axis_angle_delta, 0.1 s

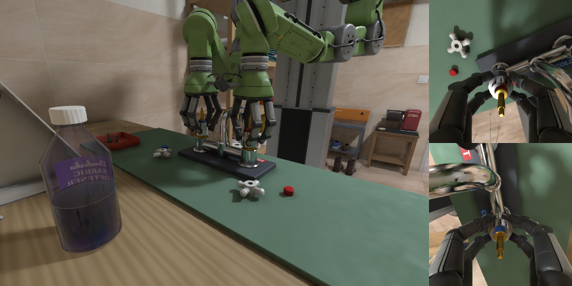R 489 -76 94, 0 0 -100, 98 -18 0, 25, tips 19 -21 146, 18 20 146, -18 20 146, -18 -21 146. L 490 85 94, 0 0 -100, -42 -91 0, 26, tips 19 21 146, 18 -20 147, -18 -19 146, -18 21 146. Base. Camera 911 328 228, -73 -62 -30, -65 76 0

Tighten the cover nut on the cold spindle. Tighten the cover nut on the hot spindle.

right position: 0.0 0.0 0.0; rotation: 0.00 0.01 1.00 4.0; gripper: 2.6; thumb: 0.0 -0.1 -0.1; index: 0.0 0.1 -0.1; middle: 0.0 0.1 -0.1; ring: 0.0 -0.2 -0.1
left position: 0.0 0.0 0.0; rotation: 0.00 0.01 1.00 4.0; gripper: 2.8; thumb: 0.0 0.0 0.0; index: 0.0 -0.2 -0.1; middle: 0.0 -0.1 0.0; ring: 0.0 0.0 0.0
base: 0.0 0.0 0.0
